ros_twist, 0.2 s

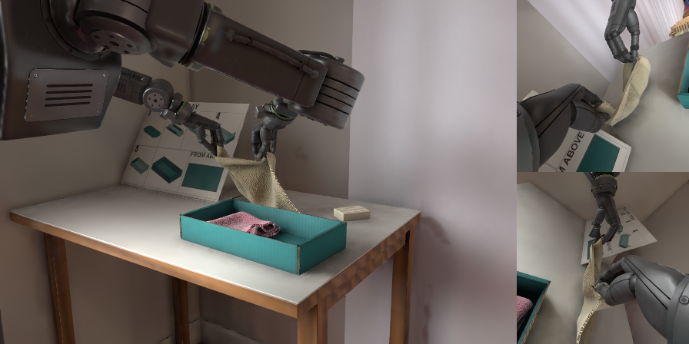R 597 -67 893, 7 12 -99, 47 87 14, 0, tips 15 43 100, 19 50 105, 4 49 105, -10 44 103, -23 46 92. L 610 89 889, 16 -14 -98, -73 65 -22, 0, tips 15 -43 101, 18 -54 107, 2 -41 102, -11 -41 102, -24 -43 92. Base. Camera -332 -656 1082, 82 53 -20, 54 -84 -1

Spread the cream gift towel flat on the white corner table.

right_twist: {linear: {x: -0.005, y: 0.007, z: 0.088}, angular: {x: 0.00, y: 0.00, z: 0.00}}
right_gripper: {position: 0.000}
right_thumb: {thumb_x: 0.000, thumb_y: 0.000, thumb_z: 0.000}
right_index: {index_x: 0.000, index_y: 0.000, index_z: 0.000}
right_middle: {middle_x: 0.000, middle_y: 0.000, middle_z: 0.000}
right_ring: {ring_x: 0.000, ring_y: 0.000, ring_z: 0.000}
right_little: {little_x: 0.000, little_y: 0.000, little_z: 0.000}
left_twist: {linear: {x: -0.021, y: 0.040, z: 0.097}, angular: {x: 0.00, y: 0.00, z: 0.00}}
left_gripper: {position: 0.000}
left_thumb: {thumb_x: 0.000, thumb_y: 0.000, thumb_z: 0.000}
left_index: {index_x: 0.000, index_y: 0.000, index_z: 0.000}
left_middle: {middle_x: 0.000, middle_y: 0.000, middle_z: 0.000}
left_ring: {ring_x: 0.000, ring_y: 0.000, ring_z: 0.000}
left_little: {little_x: 0.000, little_y: 0.000, little_z: 0.000}
cmd_vel: {linear: {x: 0.000, y: 0.000}, angular: {z: 0.00}}
